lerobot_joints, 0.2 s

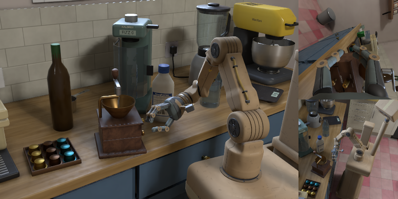R joints 94 34 118 33 101 -166, 248 -214 122, 91 28 -30, 37 -22 90, 20, tips 0 -18 122, 10 16 123, -10 16 123. Torso joints 529. Camera 621 619 611, -36 -84 -41, -92 39 2
{"j1.pos": 93.6, "j2.pos": 33.6, "j3.pos": 118.4, "j4.pos": 32.8, "j5.pos": 100.7, "j6.pos": -166.4, "grip.pos": 19, "thumb_x.pos": 0.0, "thumb_y.pos": -18.1, "thumb_z.pos": 122.4, "index_x.pos": 9.7, "index_y.pos": 16.3, "index_z.pos": 123.3, "middle_x.pos": -9.7, "middle_y.pos": 16.3, "middle_z.pos": 123.3, "t1.pos": 528.7}

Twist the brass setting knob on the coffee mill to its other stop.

{"j1.pos": 97.3, "j2.pos": 41.1, "j3.pos": 115.4, "j4.pos": 35.5, "j5.pos": 104.0, "j6.pos": -165.9, "grip.pos": 19, "thumb_x.pos": 0.0, "thumb_y.pos": -18.3, "thumb_z.pos": 122.5, "index_x.pos": 9.7, "index_y.pos": 16.7, "index_z.pos": 123.4, "middle_x.pos": -9.7, "middle_y.pos": 16.7, "middle_z.pos": 123.4, "t1.pos": 528.7}
